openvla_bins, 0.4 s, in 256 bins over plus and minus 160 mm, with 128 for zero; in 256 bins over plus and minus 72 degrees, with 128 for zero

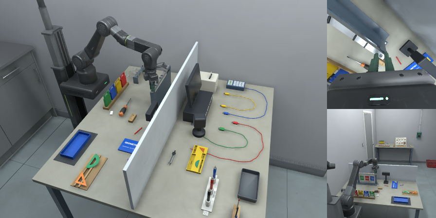R -69 -127 1644, 4 77 64, 40 57 -71, 15. Base. Camera 1162, -4 -77 -64

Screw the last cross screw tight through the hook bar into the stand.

129 128 128 125 63 74 34 128 128 128
